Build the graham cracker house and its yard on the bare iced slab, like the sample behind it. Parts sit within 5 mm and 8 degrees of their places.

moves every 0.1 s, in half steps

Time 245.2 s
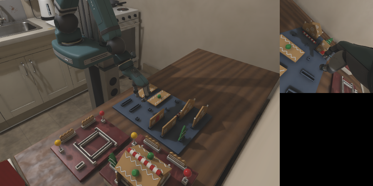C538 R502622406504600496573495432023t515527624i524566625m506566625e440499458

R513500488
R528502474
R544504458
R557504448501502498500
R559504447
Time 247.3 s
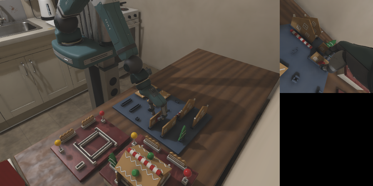C538 R520634390504600496573495432020t515529624i524564625m506564625e453515447

Rt500504500i500496500m500496500
Rt500503500i500495500m500496500
Rt500503500m500496500
Rt500503500i500495500m500496500
Rt500503500i500495500m500496500
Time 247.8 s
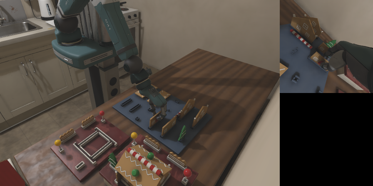C538 R520634390504600496573495432009t515534624i524558625m506558625e453515447

Rt500503500i500495500m500496500
Rt500503500i500495500m500495500
Rt500498500i500495500m500495500
Rt500499500i500499500m500498500
Rt500505499i499498499m500500499
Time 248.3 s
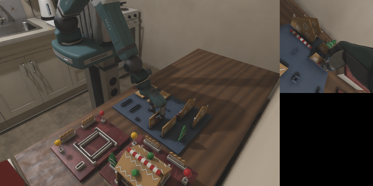C538 R520634390504600496573495432004t515534624i524552626m506553625e453515447

Rt501511497i499497498m500499498
Rt501513496i499495498m500497498
hold
Ri498493498m499495498
hold
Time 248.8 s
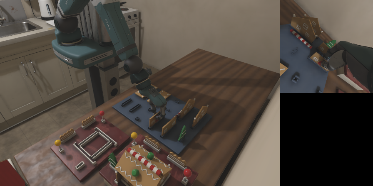C538 R520634390504600496573495432001t516537624i524553626m507554625e453515446

Ri498493497
hold
R500498500
R500484500
R499468502
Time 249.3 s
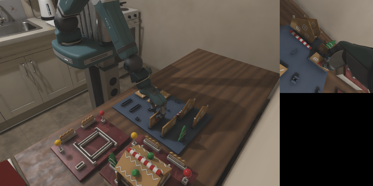C538 R520632389504600496573494432001t515537624i524553625m506553625e453515447

R495456509
R487450519
R473458541500498500500
R458474566500496500500
R453486574500494500500
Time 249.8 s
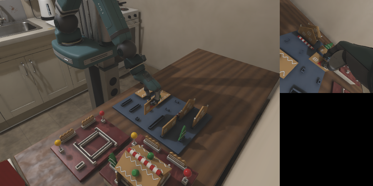C538 R514622398504600496574494434001t515537624i524553625m506553625e446504455

R454492571
R464494555502496501500
R476496538
R489500519501498503500
R498500506
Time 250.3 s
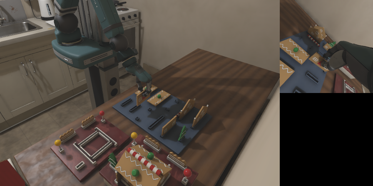C538 R506621411504600496577495436001t515537624i524553625m506553625e441498461

hold
hold
B501500500
B507500500
B517500500
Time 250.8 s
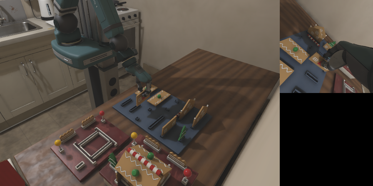C538 R505621410503600496577495436001t515537624i524553625m506553625e440498460

B530500500
B541500500
B550500500
B557500499
B562500499
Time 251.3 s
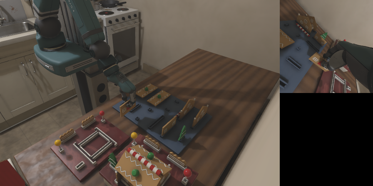C538 R487621391504600497577495436001t515537624i524553625m506553625e424498443

B563500499
B563500500
B559500500
B552500500
B544500499
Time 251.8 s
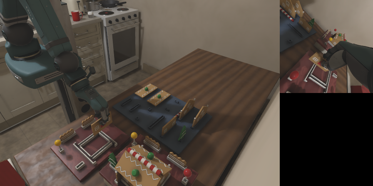C538 R467621369504600497577495436001t515537624i524553625m506553625e402498419

B535500500
B523500500
B510500500
hold
hold
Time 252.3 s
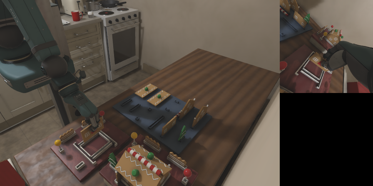C538 R460621361504600497577495436001t515537624i524553625m506553625e394498411

hold
hold
hold
hold
R485504507
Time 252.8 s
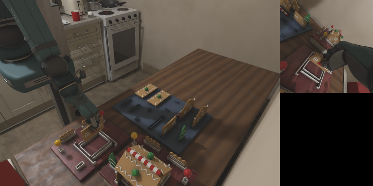C538 R459621361504600497577495436001t515537624i524553625m506553625e394498411

R470510513501502503500
R467518516
R469526515
R480530508
R493526502
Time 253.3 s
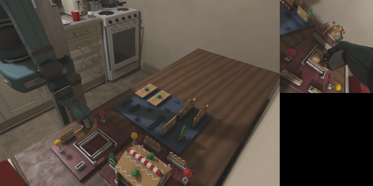C538 R452627364502600497576496435001t515537624i524553625m506553625e394498410

R499516502
hold
hold
hold
R499502497
